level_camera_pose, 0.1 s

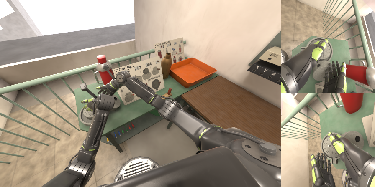R -270 447 353, -68 36 -64, -33 63 70, 29, tips 55 104 74, 27 143 97, 4 152 104, -16 138 105, -41 125 83. L -268 452 370, -16 43 89, 75 -54 39, 28, tips 56 -104 74, 26 -144 97, 4 -151 104, -11 -135 107, -40 -123 85. Base. Head -15 48. Camera 654, 0 75 66, 100 0 0
R433612338432536436467563570029t500500500i500500500m500500500r500500500l500500500 L433613342484543589575446539028t500500500i500500500m500500500r500500500l500500500 B500500500 E500500

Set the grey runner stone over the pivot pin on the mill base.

R433612338432535436467563570028t500500501m500501498r498507493l501500501 L433613342484543589575446539029m500498498r494490490 E499500
